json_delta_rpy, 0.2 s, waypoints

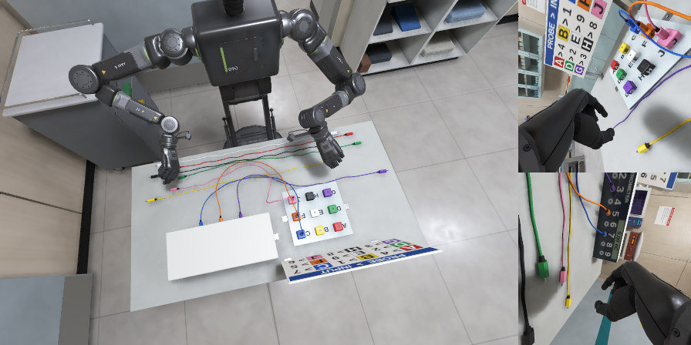R 365 -416 116, 39 -74 -55, 89 47 0, 13, tips 15 27 124, 15 67 126, 6 43 74, -10 40 66, -22 39 59. L 440 281 128, 2 48 -88, -100 -4 -4, 13, tips 15 -27 124, 15 -67 126, 6 -44 74, -10 -40 66, -22 -40 59. Base. Camera 770 -48 1003, -36 3 -93, 19 98 -5

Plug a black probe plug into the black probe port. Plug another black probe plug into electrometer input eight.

{"right": {"position": {"x": -21.2, "y": -23.4, "z": -2.8}, "rotation": {"roll": 0.0, "pitch": 0.0, "yaw": -9.0}, "thumb": {"thumb_x": 0.1, "thumb_y": -0.4, "thumb_z": 0.0}, "index": {"index_x": -0.2, "index_y": -0.4, "index_z": -0.1}, "middle": {"middle_x": -0.1, "middle_y": 0.1, "middle_z": 0.2}, "ring": {"ring_x": 0.0, "ring_y": -0.1, "ring_z": 0.0}, "little": {"little_x": 0.1, "little_y": 0.0, "little_z": 0.0}}, "left": {"position": {"x": -42.4, "y": 18.6, "z": -6.9}, "rotation": {"roll": 9.0, "pitch": 1.5, "yaw": -0.4}, "thumb": {"thumb_x": 0.0, "thumb_y": 0.6, "thumb_z": -0.1}, "index": {"index_x": 0.1, "index_y": -0.1, "index_z": -0.7}, "middle": {"middle_x": -0.1, "middle_y": -0.1, "middle_z": 0.0}, "ring": {"ring_x": 0.0, "ring_y": -0.1, "ring_z": -0.6}, "little": {"little_x": 0.1, "little_y": 0.0, "little_z": 0.1}}, "base": {"forward": 0.0, "left": 0.1, "turn_left": 0.0}}
